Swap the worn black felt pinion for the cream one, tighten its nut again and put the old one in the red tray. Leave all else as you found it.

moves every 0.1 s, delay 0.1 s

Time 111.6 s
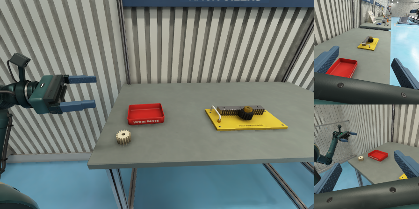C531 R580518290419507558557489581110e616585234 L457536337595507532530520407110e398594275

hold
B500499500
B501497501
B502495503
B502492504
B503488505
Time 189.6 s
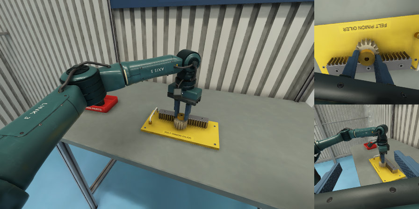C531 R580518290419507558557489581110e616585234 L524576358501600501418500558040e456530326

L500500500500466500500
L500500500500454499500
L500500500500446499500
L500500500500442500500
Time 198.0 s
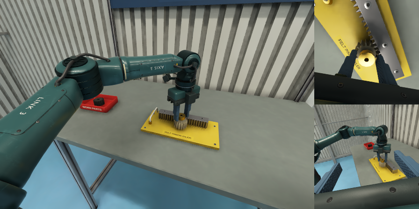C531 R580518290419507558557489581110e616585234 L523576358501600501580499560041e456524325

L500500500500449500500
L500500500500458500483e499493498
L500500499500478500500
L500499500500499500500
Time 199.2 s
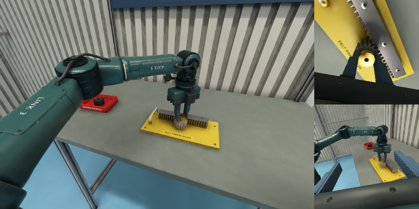C531 R580518290419507558557489581110e616585234 L523576358501600500593499537031e456525325

L500500500500558500500
L500500500500558500500
L500500500500558500500
L500500500500559500500
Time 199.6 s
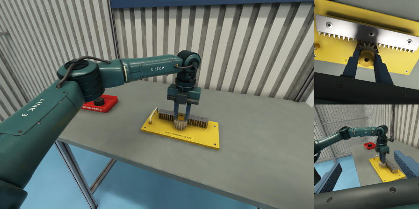C531 R580518290419507558557489581110e616585234 L523577358501600500590499457031e456526326

L500500500500558499500
L500500500500559499500
L500500500500558500500
L500500500500558500500
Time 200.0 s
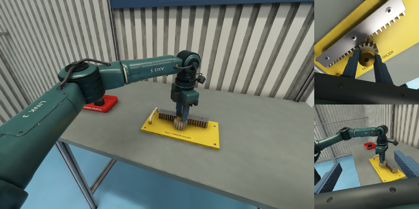C531 R580518290419507558557489581110e616585234 L523577358501600501517500402031e456528326

L500500500500558500500
L500500500500559500500
L500500500500558500500e500500500
L500500500500558500500
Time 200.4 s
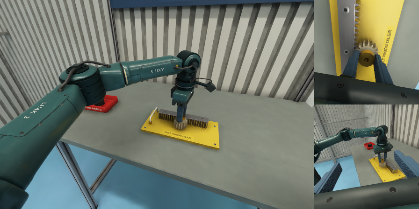C531 R580518290419507558557489581110e616585234 L523577358501600501439501421031e456529326

L500500500500559499500
L500500500500558499500
L500500500500559500500
L500500500500557500500
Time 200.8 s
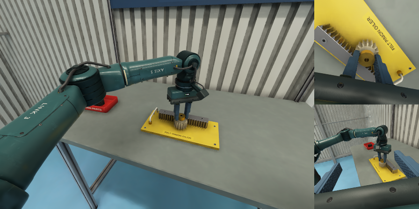C531 R580518290419507558557489581110e616585234 L523577358501600501402501482031e456530326

L501500500500551499500
L501500500500541500500
L501500500500525500500
hold
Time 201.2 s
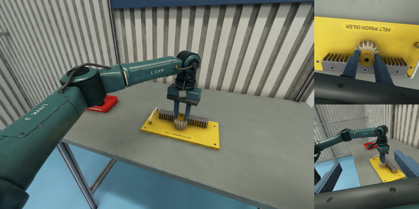C531 R580518290419507558557489581110e616585234 L523577358501600501414500551031e456531326

hold
hold
L501500500500496499510
L501500500500490499500
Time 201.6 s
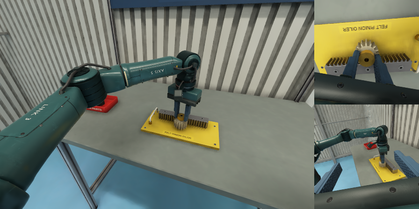C531 R580518290419507558557489581110e616585234 L523577358501600501419500558031e456531327

L500500500500477500500
L499500500500464500500
L499500500500452500500
L500500500500445500500e499495499
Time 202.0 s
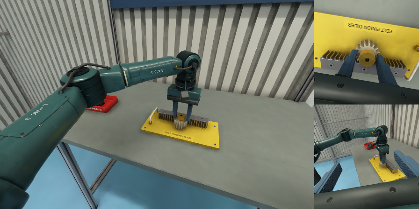C531 R580518290419507558557489581110e616585234 L524577358502600501403501523041e455531327

L500500500499443500500
L500500500499442500500
L500500500500442500500
L500500500500441500500
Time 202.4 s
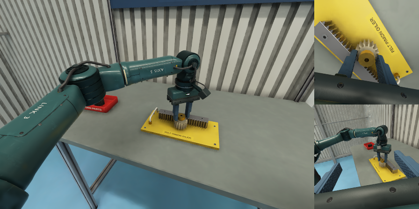C531 R580518290419507558557489581110e616585234 L523577358501600500411501454041e456529326

L500500500500442500500
L500500500500442500500
L500500500500443500500
L500500500500442500500
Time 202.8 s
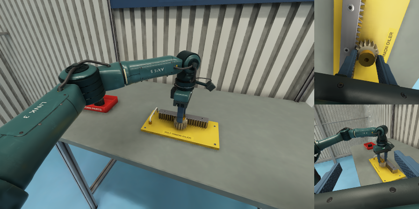C531 R580518290419507558557489581110e616585234 L523577358501600501485501401041e456528326

L500500500500442500500
L500500500500442500500e500494499
L500500500500442500500
L500500500500441500500
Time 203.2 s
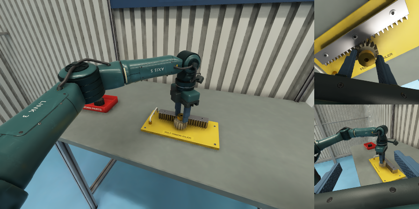C531 R580518290419507558557489581110e616585234 L523577358501600501563500423041e456527326

L500500500500441500500
L500500500500441500500
L500500500500442500500
L500500499500442500500
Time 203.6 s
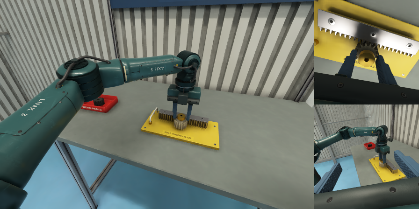C531 R580518290419507558557489581110e616585234 L523577358501600501599499485041e456526326

L500500500500442500500
L500500500500442500500
L500500500500442500500
L500500500500444500500
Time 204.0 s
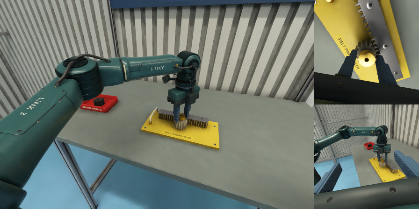C531 R580518290419507558557489581110e616585234 L523577358501600501577499564041e456525325

L500500500500448500500e501492498
L500500500500457500483
hold
L500500500499500500500
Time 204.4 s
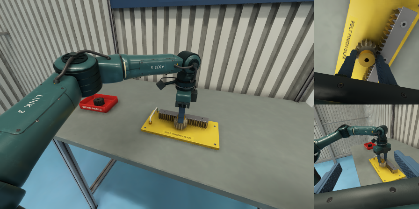C531 R580518290419507558557489581110e616585234 L523577358501600501515499599038e456522325

L500500500499520500500
L500500500500534500500
L500500500500545500492
L500500500500554500500
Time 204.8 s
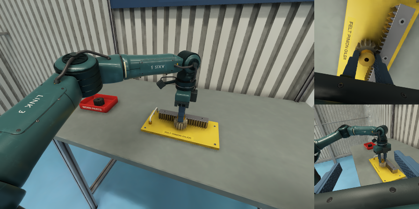C531 R580518290419507558557489581110e616585234 L524577358501600501534499594031e456523325

L500500500500558500500
L500500500500558500500
L500500500500558500500
L500500500500558500500
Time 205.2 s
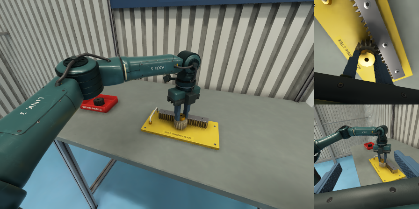C531 R580518290419507558557489581110e616585234 L523577358501600501591499541031e456525325

L500500500500559500500
L500500500500558500500
L500500500500558500500
L500500500500558500500
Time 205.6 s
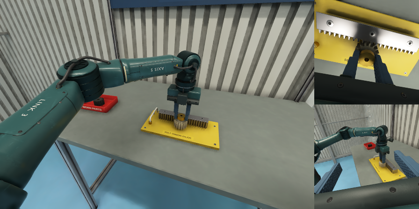C531 R580518290419507558557489581110e616585234 L523577358501600501592500460031e456526326

L501500500500558500500
L501500500500559500500
L501500500500558500500
L501500500500559500500
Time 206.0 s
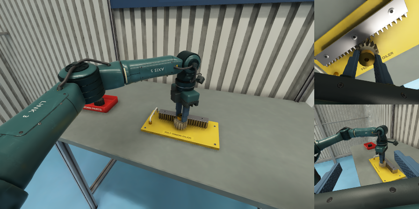C531 R580518290419507558557489581110e616585234 L523577358501600501522501402031e456528326

L501500500500558500500
L501500500500558500500
L501500500500559500500
L501500500500558500500
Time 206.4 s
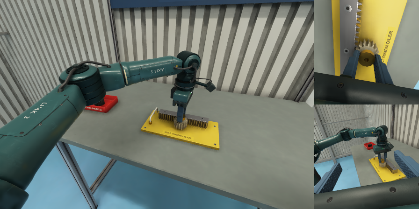C531 R580518290419507558557489581110e616585234 L523577358501600501451501413031e456529326

L501500500500558500500
L501500499500558500500
L501500499500559500500e500500500
L501500499500558500500
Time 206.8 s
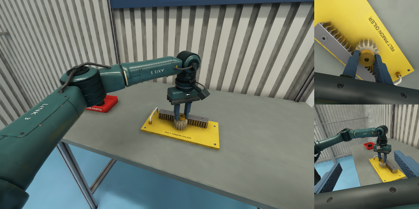C531 R580518290419507558557489581110e616585233 L523577358501600501401501488031e456530326

L501500499500551500500
L500500499500542500500
L500500499500524500500
L500500499500509500500
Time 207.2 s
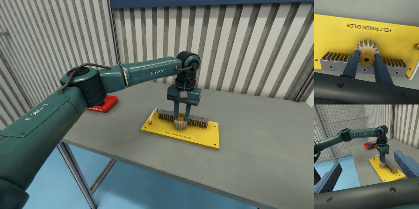C531 R580518290419507558557489581110e616585233 L523577358501600501412501548031e456531326

hold
L500500499500500500500
L500500499500499500510
L500500499500496500500
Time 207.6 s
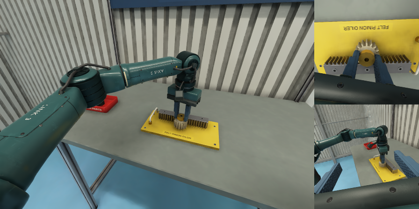C531 R580518290419507558557489581110e616585233 L523577358501600501416501555031e456531326

L500500500500491500500
L500500501500482500500
L500500501500472500500
L500500500500459500500
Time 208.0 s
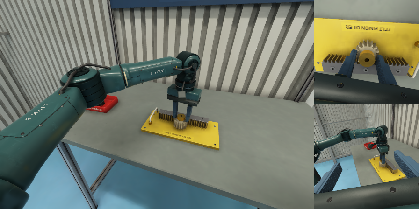C531 R580518290419507558557489581110e616585234 L523577358501600501410501543041e456531326

L500500500500448500500
L500500500500443500500
L500500500500442500500e499495499
L500500500500442500500
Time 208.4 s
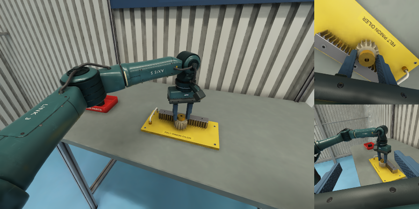C531 R580518290419507558557489581110e616585234 L523577358501600501406501467041e456530326

L500500500500442500500
L500500500500442499500
L500500500500441499500
L500500500500441500500
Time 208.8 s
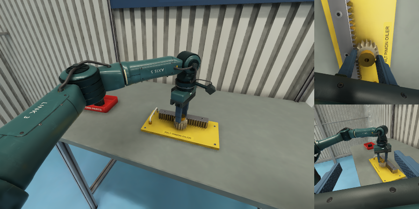C531 R580518290419507558557489581110e616585234 L523577358501600501452501412041e456529326

L500500500499442500500
L500500500500443500500
L500500500500442500500
L500500500500442500500
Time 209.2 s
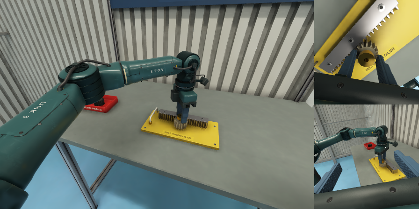C531 R580518290419507558557489581110e616585234 L523577358501600501542500409041e456528326

L500500500500441500500e500494499
L500500500500441500500
L500500499500442500500
L500500500499442500500
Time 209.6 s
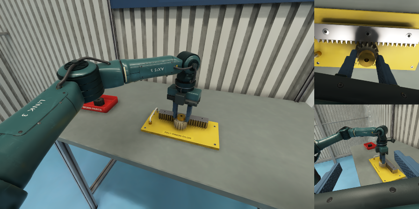C531 R580518290419507558557489581110e616585234 L524577358501600501592499462041e456526326

L500500500499442500500
L500500500500442500500
L500500500500444500500
L500500500500452500500
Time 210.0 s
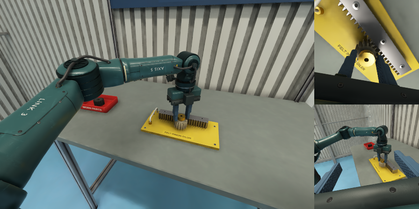C531 R580518290419507558557489581110e616585233 L524577358501600500591499542041e456525326

L500500500500464500500
L500500500500477500500
L500500500500488500500
hold
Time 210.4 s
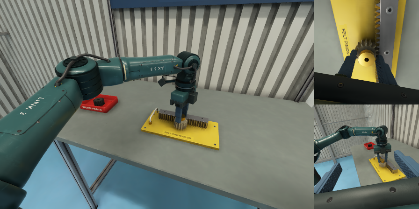C531 R580518290419507558557489581110e616585234 L524577358501600501556499583041e456524325

L500500500500499500500
hold
L500500500500500500460
hold
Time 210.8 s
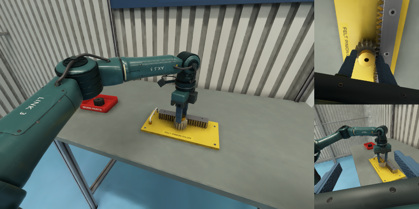C531 R580518290419507558557489581110e616585234 L524577358501600501552499585040e456524325

hold
hold
hold
hold
L500500500500508500500
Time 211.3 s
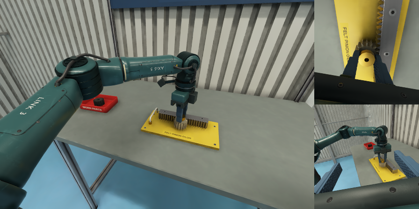C531 R580518290419507558557489581110e616585234 L523577358501600501552499585030e456524325

L500500500500523500500
L500500500500538500500
L500500500500550500500
L500500500500555500500
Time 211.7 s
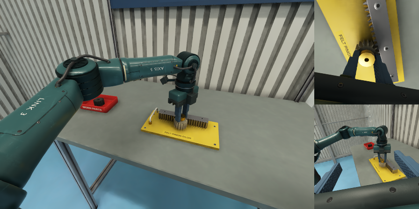C531 R580518290419507558557489581110e616585233 L523577358501600501580499560030e455525326

L500500500500558500500
L500500500500558500500
L500500500500558500500
L500500500501558500500e500499500
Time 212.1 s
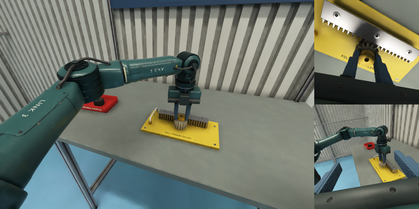C531 R580518290419507558557489581110e616585234 L523577358501600500598499481030e456527326

L500500500501558500500
L500500500500559500500
L501500500500559500500
L501500500501559500500
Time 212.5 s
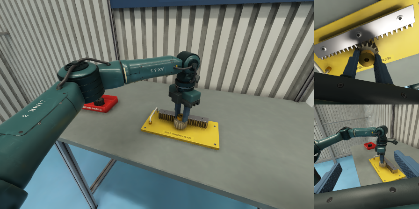C531 R580518290419507558557489581110e616585234 L523577358501600500552500414030e456527326

L501500500500558500500
L501500500500557500500
L501500500500558499500
L501500500500559499500
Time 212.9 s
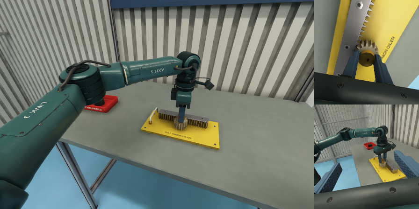C531 R580518290419507558557489581110e616585234 L523577358501600500462501407030e456529326

L501500500501559499500
L501500500500554499500
L501500500500546499500
L501500500500539499500
